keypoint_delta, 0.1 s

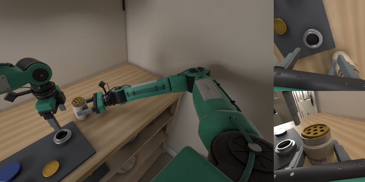R -281 453 451, -95 18 -25, -26 0 97, 65. L -307 393 340, 0 100 1, -26 -1 97, 94. Base. Camera 505, 0 61 79, 100 0 0

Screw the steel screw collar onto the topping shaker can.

R500502500498502509503503491 L494531475477500490523498507 B500500500
